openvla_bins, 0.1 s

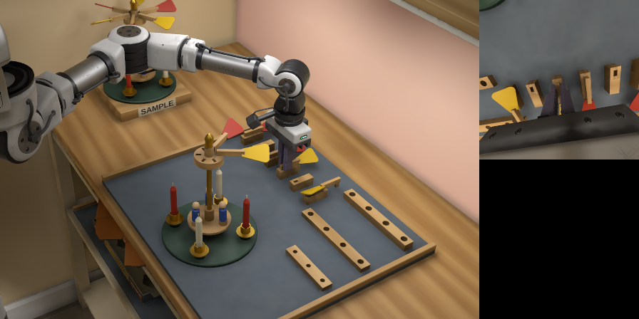R 105 9 1527, -2 80 59, -54 -51 67, 7. Base. Camera 973, 2 -80 -60

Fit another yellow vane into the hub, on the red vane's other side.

127 122 124 128 128 128 0 128 128 128
